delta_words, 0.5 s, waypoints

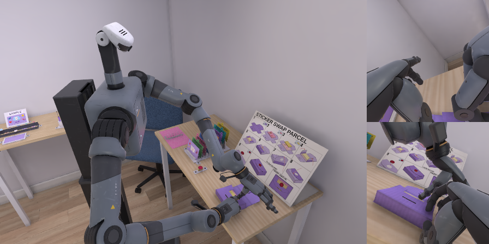R 165 831 652, 25 86 45, 82 -44 38, 7, tips 17 30 108, 26 64 108, 6 44 71, -13 41 63. L 275 816 661, 14 98 -10, -75 17 64, 96, tips 16 30 113, 33 -143 97, 6 -99 125, -17 -100 121. Base. Camera 852, -2 50 86, 100 5 0

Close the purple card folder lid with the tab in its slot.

R down 5 near 1 tipaway 0 close 7t500504498i499496499m500500501r500500500 L right 34 up 14 away 55 tipnear 9 cw 7 tipright 2t500500500i500501500r500500500 B500500500
